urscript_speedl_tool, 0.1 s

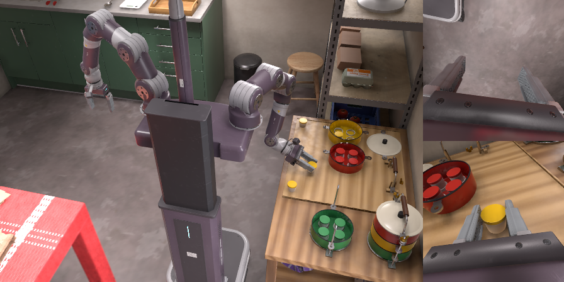R 395 1341 1308, 82 42 -39, -43 0 -90, 41. L -577 1130 1532, 0 100 0, -96 0 27, 94. Base. Camera 1396, -3 67 75, 100 5 0

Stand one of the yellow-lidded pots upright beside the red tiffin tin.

speedl(in_tool([-0.024, -0.004, 0.020, 0.00, 0.00, 0.00]), a=5) # right
rq_move(155) # right
speedl(in_tool([0.000, 0.000, 0.000, 0.00, 0.00, 0.00]), a=5) # left
rq_move(0) # left
set_base([0.000, 0.000, 0.00])
